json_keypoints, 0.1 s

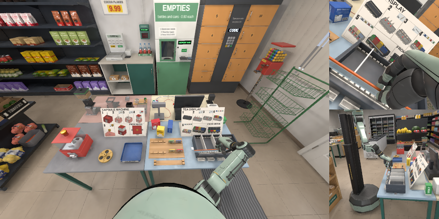R 572 -375 158, -1 1 -100, 99 13 0, 0, tips 20 47 149, 31 65 151, 8 66 150, -13 52 67. Base. Head 6 43. Camera 113 8 975, 73 7 -68, 10 -100 0
{"arm": {"points": [573.2, -376.7, 277.8, 562.5, -376.5, 157.8, 582.4, -373.9, 157.7], "thumb": [19.6, 47.3, 148.6], "index": [30.8, 65.0, 150.5], "middle": [8.0, 65.6, 149.8], "ring": [-13.4, 52.2, 67.4]}, "base": [0.0, 0.0, 0.000], "head": [0.099, 0.752]}

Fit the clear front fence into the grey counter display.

{"arm": {"points": [580.2, -411.0, 258.6, 570.2, -412.3, 138.6, 590.0, -409.8, 138.6], "thumb": [21.6, 62.1, 143.3], "index": [29.2, 57.4, 147.5], "middle": [7.5, 58.9, 146.8], "ring": [-13.4, 52.3, 67.5]}, "head": [0.099, 0.754]}
